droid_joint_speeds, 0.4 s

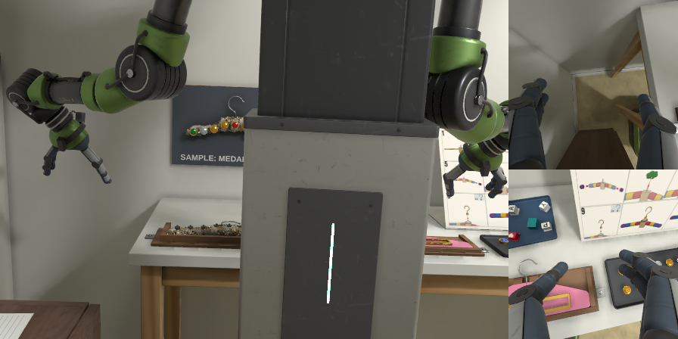R joints 42 -16 103 47 -91 31, 420 -352 129, 60 -8 -79, 2 -99 12, 74, tips 0 -46 146, 12 45 147, -12 45 147. L joints 66 13 74 36 -111 14, 379 586 125, 50 6 -87, -7 -99 -11, 126, tips 0 75 145, 12 -74 147, -12 -74 147. Torso joints 814. Base. Camera -892 46 422, 98 9 -20, 9 -99 4

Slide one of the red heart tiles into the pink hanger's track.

[-0.63, 0.16, -0.43, 0.01, 0.12, -0.57, 0.40, 0.000, 0.000, 0.000, 0.000, 0.000, 0.000, 0.000, 0.000, 0.000, 0.00, 0.00, 0.00, 0.00, 0.00, 0.00, 0.00, 0.000, 0.000, 0.000, 0.000, 0.000, 0.000, 0.000, 0.000, 0.000, 0.000, 0.000, 0.000, 0.000]
